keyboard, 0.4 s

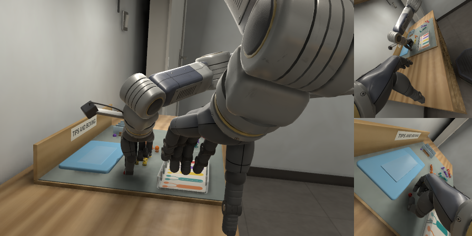R -93 298 756, -1 100 4, -16 -4 99, 7, tips 17 31 106, 18 64 108, 6 44 74, -10 40 66, -21 39 59. L 53 168 383, -6 98 19, 30 20 -93, 96, tips 15 12 123, 21 -106 124, 4 -106 125, -13 -107 122, -28 -104 102. Base. Camera 313, 2 21 98, 100 -8 0

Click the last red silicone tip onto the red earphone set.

R> a3 f7 w2
